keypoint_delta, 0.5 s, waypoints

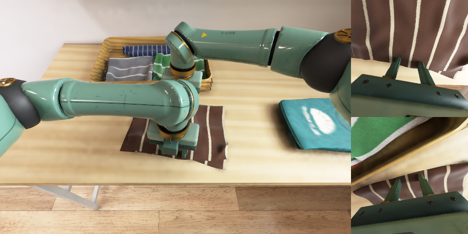R 19 441 372, 0 100 -6, 98 -1 -19, 46. L -5 441 199, 0 100 0, 98 0 -18, 46. Base. Head 0 54. Camera 1236, 0 81 58, 100 0 0

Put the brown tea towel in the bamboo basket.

R500502500 L502502510 B500500500
